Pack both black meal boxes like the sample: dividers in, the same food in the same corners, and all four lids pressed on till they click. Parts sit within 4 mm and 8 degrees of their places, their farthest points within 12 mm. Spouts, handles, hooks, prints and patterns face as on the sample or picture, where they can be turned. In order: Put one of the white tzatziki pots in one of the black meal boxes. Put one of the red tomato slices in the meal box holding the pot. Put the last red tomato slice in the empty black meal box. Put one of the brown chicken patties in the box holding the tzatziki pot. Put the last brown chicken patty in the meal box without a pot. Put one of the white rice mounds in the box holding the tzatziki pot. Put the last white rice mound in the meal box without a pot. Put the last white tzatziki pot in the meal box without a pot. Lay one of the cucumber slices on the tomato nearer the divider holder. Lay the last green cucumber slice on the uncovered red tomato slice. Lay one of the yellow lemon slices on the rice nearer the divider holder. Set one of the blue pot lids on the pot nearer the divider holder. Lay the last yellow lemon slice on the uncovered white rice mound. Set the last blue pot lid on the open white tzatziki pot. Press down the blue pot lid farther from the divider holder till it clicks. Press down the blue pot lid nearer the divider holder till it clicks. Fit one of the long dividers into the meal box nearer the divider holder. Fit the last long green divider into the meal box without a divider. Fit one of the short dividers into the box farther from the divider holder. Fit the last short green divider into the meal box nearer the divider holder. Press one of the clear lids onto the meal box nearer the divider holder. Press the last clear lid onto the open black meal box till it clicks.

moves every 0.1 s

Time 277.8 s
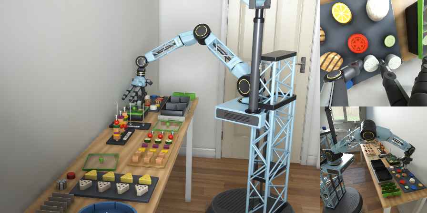C515 R464680965489598484445481419039t500461676i530626655m500523691r470626655e575563962

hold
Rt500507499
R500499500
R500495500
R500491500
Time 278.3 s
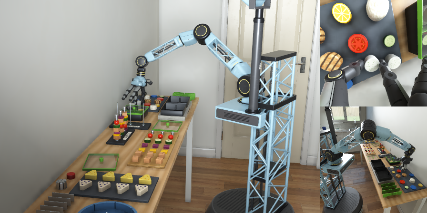C515 R464680965489598484445481419038t500463676i530626655m500524691r470626655e576562962

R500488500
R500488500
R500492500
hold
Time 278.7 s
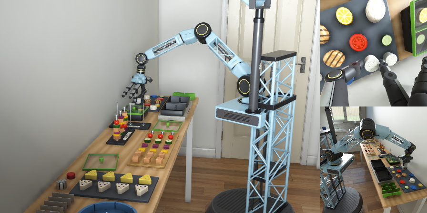C515 R464675965489598484445481419038t500463676i530626655m500524691r470626655e577560961

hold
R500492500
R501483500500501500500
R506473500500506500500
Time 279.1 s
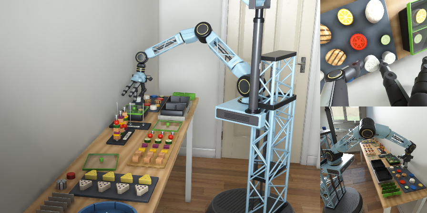C515 R464672965489598484444481419038t500463676i530626655m500524691r470626655e577559960

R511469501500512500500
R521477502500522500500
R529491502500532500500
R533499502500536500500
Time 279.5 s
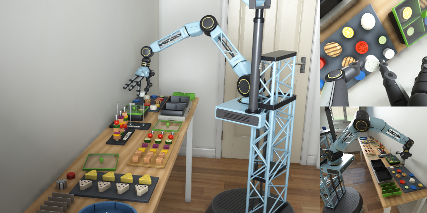C515 R472663966484598489421481442038t500463676i530626655m500525691r470626655e586546953

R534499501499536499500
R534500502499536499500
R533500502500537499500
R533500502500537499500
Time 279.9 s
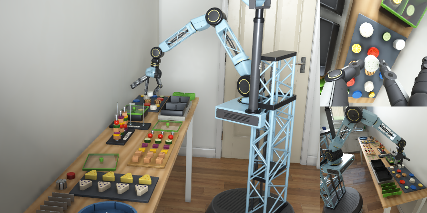C515 R487663967481598498402481493038t500463676i530626655m500525691r470626655e594533940

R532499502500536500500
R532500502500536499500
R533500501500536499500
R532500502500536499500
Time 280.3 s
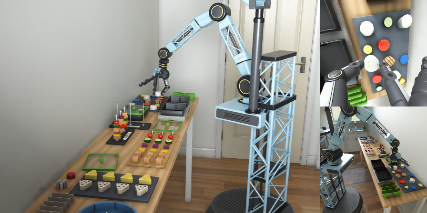C515 R501663968483598508413481546038t500463676i530626655m500525691r470626655e598524927

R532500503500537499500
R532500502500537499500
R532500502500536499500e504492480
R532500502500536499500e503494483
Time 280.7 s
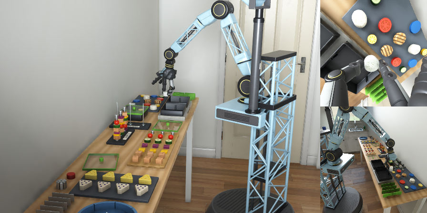C515 R516663969490598516452481585038t500463676i530626655m500525691r470626655e600520916

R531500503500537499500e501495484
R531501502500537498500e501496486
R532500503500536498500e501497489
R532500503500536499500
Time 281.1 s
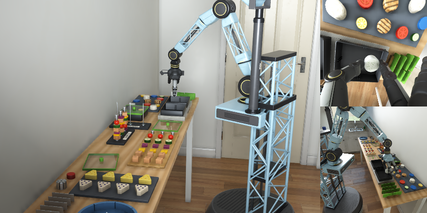C515 R530663971501598518505482598038t500463676i530626655m500525691r470626655e601518910

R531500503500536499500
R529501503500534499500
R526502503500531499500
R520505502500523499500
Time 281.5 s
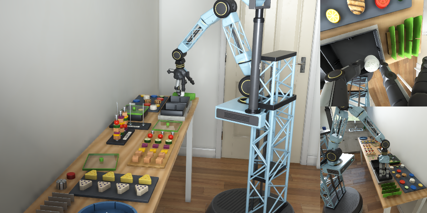C515 R543664972510598516553482583038t500463676i530626655m500525691r470626655e602517907

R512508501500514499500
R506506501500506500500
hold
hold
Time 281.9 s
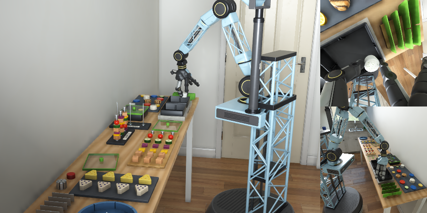C515 R547666973512598514563482575038t500463676i530626655m500525691r470626655e601517908

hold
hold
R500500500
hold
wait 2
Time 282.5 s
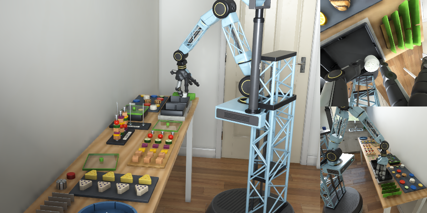C515 R547666973512598514563482575038t500463676i530626655m500525691r470626655e601517908

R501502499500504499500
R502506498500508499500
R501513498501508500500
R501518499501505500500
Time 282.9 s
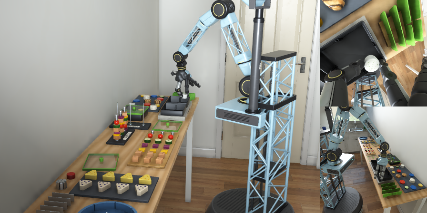C515 R547669972514598514569481569038t500463676i530626655m500525691r470626655e598518908

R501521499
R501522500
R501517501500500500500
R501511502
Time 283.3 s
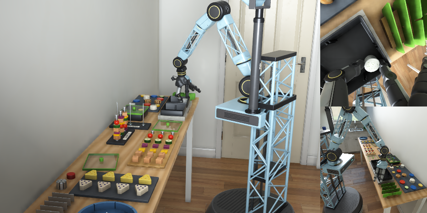C515 R548678972515598514570480568038t500463676i530626655m500525691r470626655e592522911

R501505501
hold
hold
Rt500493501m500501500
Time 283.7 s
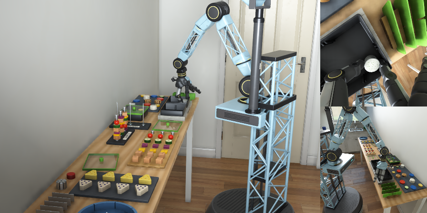C515 R548679972514598514570480568038t500463676i530626655m500525691r470626655e591522911

Rm500501500
Rt500493501m500499500
Rt500494500m500501500
hold
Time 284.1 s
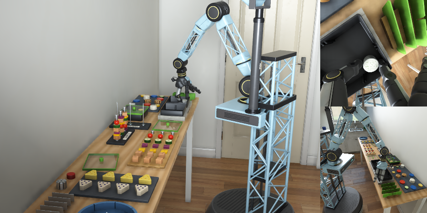C515 R548679972514598514570480568044t500456677i530626655m500523691r470626655e591522911

Rt500496499
Rt500497499
hold
hold
R500489500t500498500
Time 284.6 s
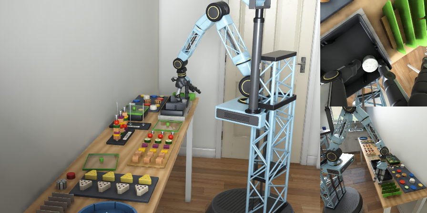C515 R548679972514598514570480568047t500451676i530626655m500521691r470626655e591522911

R500477501500499500500
R497466503500492500500
R492464506500484500500
R486476510500473500500t500499500
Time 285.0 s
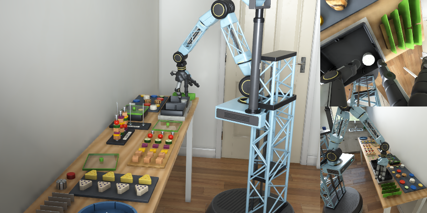C515 R546666974512598515561480576048t500450676i530626655m500521691r470626655e600517908

R482492512499465500500
R480500514499462500500
R480501514500462500500
R482501513500462501500
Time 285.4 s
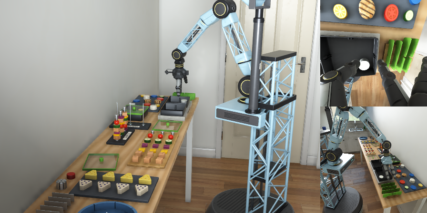C515 R537664979503598519511481598048t500450676i530626655m500521691r470626655e601518912

R481501513499463501500
R481500514500463501500
R481500513500463500500e507505525
R481500513500463500500
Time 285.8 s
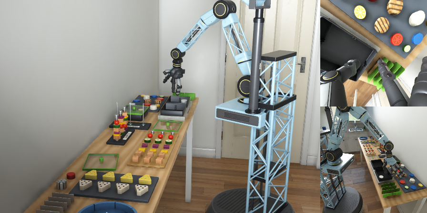C515 R528664985493598516457482588048t500450676i530626655m500521691r470626655e603520921

R482501514499464501500
R481501513499464501500
R481500514500463500500
R481501514500462500500
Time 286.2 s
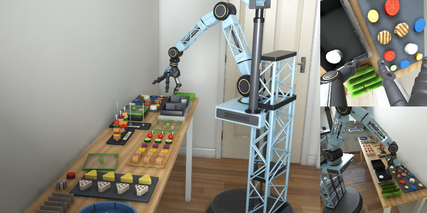C515 R520665990486599509416483552048t500450676i530626655m500521691r470626655e605524934

R480501514499462500500
R480501515499462500500
R479501515500462500500
R480500514500461500500
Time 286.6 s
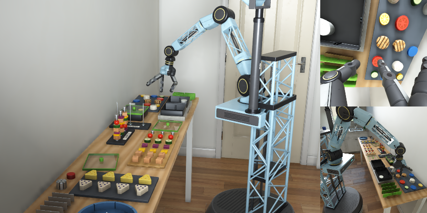C515 R511665996484599500401484496048t500450676i530626655m500521691r470626655e606532950

R479500514500461500500
R480505514500463500500
R482512512500466500500
R486519508500476501500
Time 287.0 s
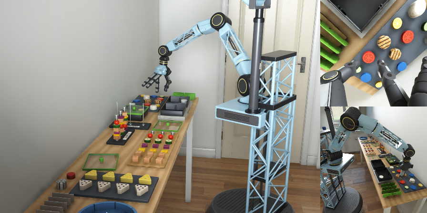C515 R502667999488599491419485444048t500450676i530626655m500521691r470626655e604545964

R494522504500489501500
R499517501e498510509
Re500504504
hold
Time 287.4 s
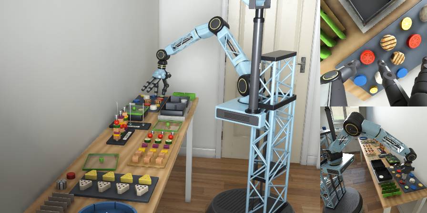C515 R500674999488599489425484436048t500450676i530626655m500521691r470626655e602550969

hold
R500500500t500495500
Rt500491500
hold
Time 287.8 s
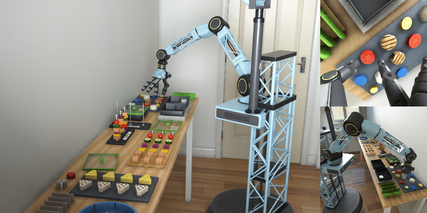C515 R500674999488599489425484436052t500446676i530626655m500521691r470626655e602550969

Rt500495500
hold
hold
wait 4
R501509498500499499500
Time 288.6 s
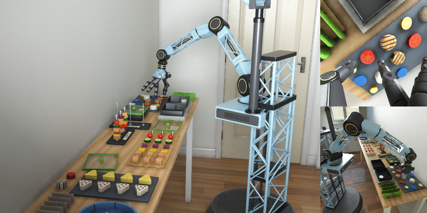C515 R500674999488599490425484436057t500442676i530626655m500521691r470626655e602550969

R502518497
R501521498
R501516499
R500508499
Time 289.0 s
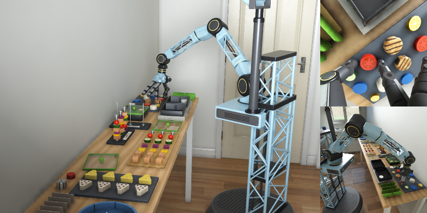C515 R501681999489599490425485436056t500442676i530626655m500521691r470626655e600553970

hold
R499503500
R500503500500500501500
hold
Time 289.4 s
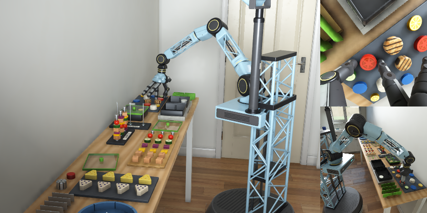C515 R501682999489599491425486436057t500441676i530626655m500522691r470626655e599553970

hold
Rt500512500
Rt500513500
hold
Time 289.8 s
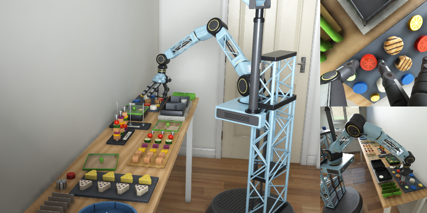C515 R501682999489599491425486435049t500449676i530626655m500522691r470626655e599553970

Rt500508500
hold
Rt500505499
Rt500505499m500503500
Rt500505500
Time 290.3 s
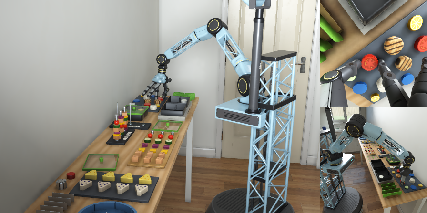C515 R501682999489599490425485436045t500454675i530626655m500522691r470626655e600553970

Rt500505500
hold
Rt500505499m500504500
Rt500505499
R499500500t500506499m500505501
R499497500
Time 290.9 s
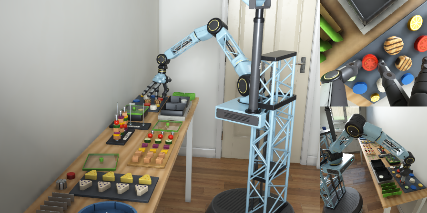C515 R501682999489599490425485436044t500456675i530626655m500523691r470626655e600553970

R500493500
R500488499t500504500m500499500
R500487499t500510498
R500492500m500497500
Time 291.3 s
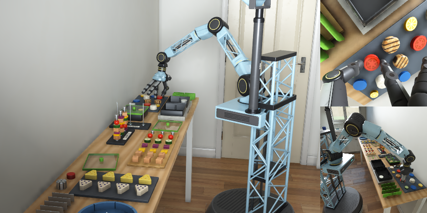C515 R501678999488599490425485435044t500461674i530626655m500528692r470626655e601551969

Rt500508498m500495500
Rt500505499m500493499
hold
R500498500
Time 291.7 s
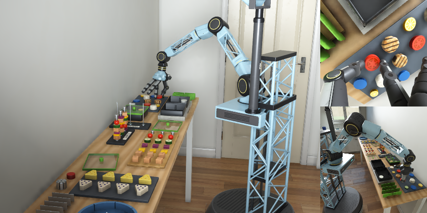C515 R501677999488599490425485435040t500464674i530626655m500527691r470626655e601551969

R500492500
R500485499
R503474496500498500500
R508468491500493500500
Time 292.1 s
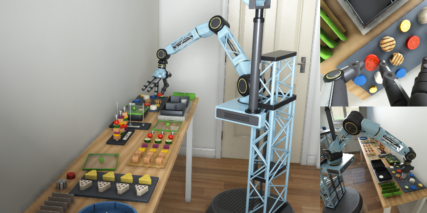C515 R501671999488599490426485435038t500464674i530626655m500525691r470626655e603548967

R520476476499483500500
R529489462499473500500
R535497456499469500500e530485495
R536499454498468500500
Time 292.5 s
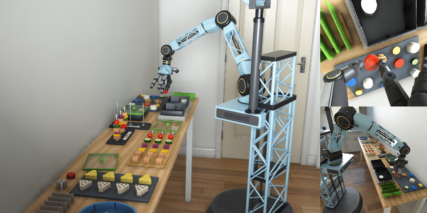C515 R513664987492599486453484413037t500464674i530626655m500524691r470626655e614540963

R537500454497467500500
R536501453498467500500
R536501453498467500500
R536501454497468499500
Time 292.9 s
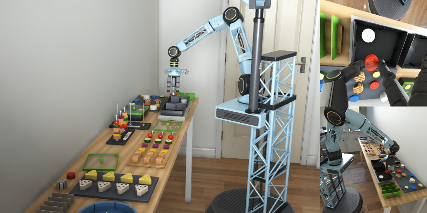C515 R529664967499598482501482402037t500464674i530626655m500524691r470626655e625534959

R533501458498470498500
R529502462498474499500
R521505472498481499500
R513508484499488499500
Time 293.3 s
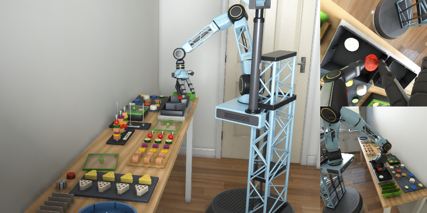C515 R542665951507598482537480409037t500464674i530626655m500524691r470626655e631530956

R505506493
R501502497499499499500
hold
hold
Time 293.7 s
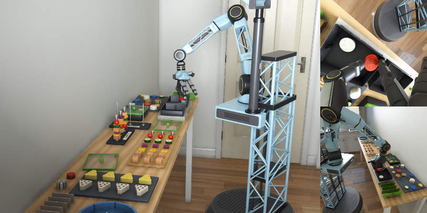C515 R543667950509598481541479411037t500464674i530626655m500524691r470626655e630531957

hold
hold
hold
R500504500499503500500
R499508500498506500500
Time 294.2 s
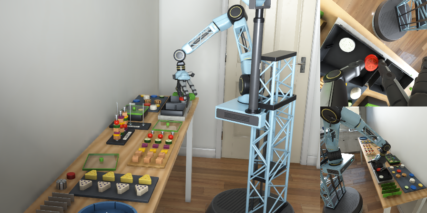C515 R543667949509598481540479411036t500464674i530626655m500523691r470626655e630532957

R499515500499505500500
R500520500
R500521499500501500500
R501518499
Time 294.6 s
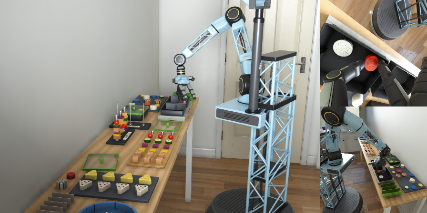C515 R543675949508597479535477409036t500464674i530626655m500523691r470626655e627535961

R500513498
R501509499
R501505500
R500501500
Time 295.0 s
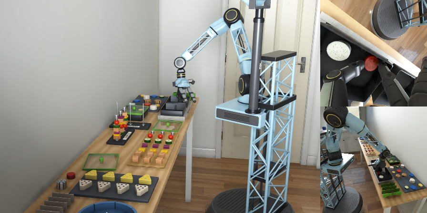C515 R543680949508597479535477409036t500464674i530626655m500523691r470626655e625537963

hold
hold
Rt500490501m500501500
Rt500487502
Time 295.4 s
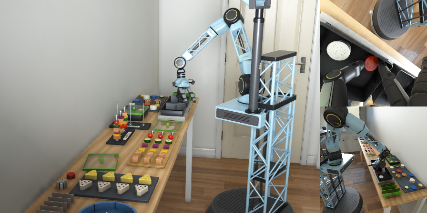C515 R543679949508597479535477409038t500462674i530626655m500523691r470626655e625537963

Rt500487501m500501500
Rt500488501
Rt500488500
Rt500489500
